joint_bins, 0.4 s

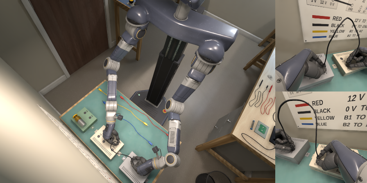R joints 23 36 -69 66 29 -26 60, 597 29 861, 11 67 -74, 99 -11 4, 0, tips 19 35 124, 17 55 126, 6 45 63, -10 43 56, -22 42 51. L joints 3 37 27 52 39 -72 -27, 621 174 883, -4 -67 -74, -99 11 -4, 0, tips 19 -35 124, 16 -55 126, 7 -45 63, -10 -43 56, -22 -42 51. Torso joints 651. Base. Camera 704 167 1819, -45 -22 -87, -56 82 8

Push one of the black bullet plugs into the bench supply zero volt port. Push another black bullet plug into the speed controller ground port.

128 128 128 128 128 128 128 0 128 128 128 128 128 128 128 128 128 128 128 128 128 128 128 128 128 128 128 128 128 128 0 128 128 128 128 128 128 128 128 128 128 128 128 128 128 128 128 128 128 128
